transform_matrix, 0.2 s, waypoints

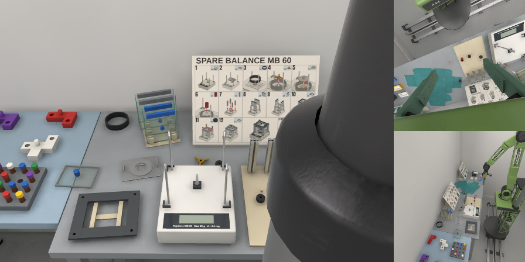R 392 -45 386, 0 0 -100, 12 99 0, 104. Base. Camera -126 243 814, 77 2 -64, 1 -100 -1
matrix: -0.993 0.122 -0.005 0.392 0.122 0.993 -0.001 -0.045 0.004 -0.001 -1.000 0.386; gripper: 0.104
base: 0.000 0.000 0.000

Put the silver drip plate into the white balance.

matrix: -0.993 0.121 -0.005 0.391 0.121 0.993 -0.001 -0.045 0.004 -0.002 -1.000 0.347
